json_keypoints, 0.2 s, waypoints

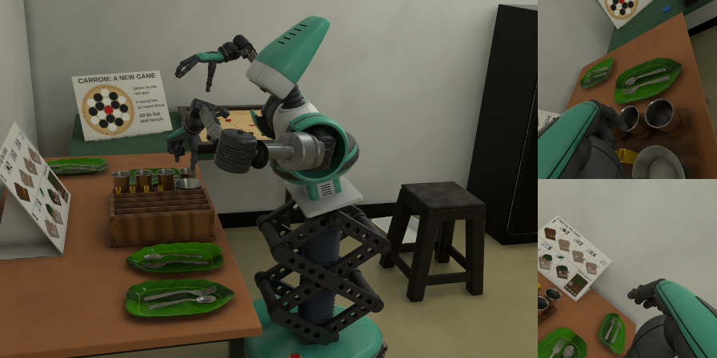R 366 -336 355, 46 8 -88, 87 15 47, 96, tips 15 -12 123, 21 106 124, 4 106 125, -13 107 122, -28 104 102. L 429 -65 156, 3 3 -100, -50 87 1, 46, tips 15 -4 124, 15 -87 125, 6 -44 74, -10 -41 66, -22 -39 60. Base. Camera 613 1767 816, -23 -90 -36, -97 23 4
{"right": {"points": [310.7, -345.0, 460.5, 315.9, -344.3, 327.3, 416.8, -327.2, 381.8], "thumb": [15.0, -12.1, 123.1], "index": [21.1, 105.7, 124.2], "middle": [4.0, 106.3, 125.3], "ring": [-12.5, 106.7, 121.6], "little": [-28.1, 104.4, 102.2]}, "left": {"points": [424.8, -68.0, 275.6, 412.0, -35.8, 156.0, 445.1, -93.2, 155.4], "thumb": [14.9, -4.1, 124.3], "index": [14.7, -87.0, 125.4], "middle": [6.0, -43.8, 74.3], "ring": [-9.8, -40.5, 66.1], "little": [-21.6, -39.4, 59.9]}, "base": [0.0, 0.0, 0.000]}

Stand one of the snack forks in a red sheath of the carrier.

{"right": {"points": [310.6, -344.6, 460.9, 315.8, -344.1, 327.7, 416.7, -326.9, 382.2], "thumb": [14.9, -12.0, 123.1], "index": [21.1, 105.6, 124.3]}, "left": {"points": [433.8, -7.0, 276.2, 424.3, 22.0, 157.6, 448.4, -20.3, 155.3], "thumb": [14.9, -17.7, 124.3], "index": [14.8, -75.3, 125.4], "middle": [5.8, -43.6, 73.8], "ring": [-9.9, -40.4, 65.4], "little": [-21.5, -39.5, 59.9]}, "base": [0.0, 0.1, 0.000]}
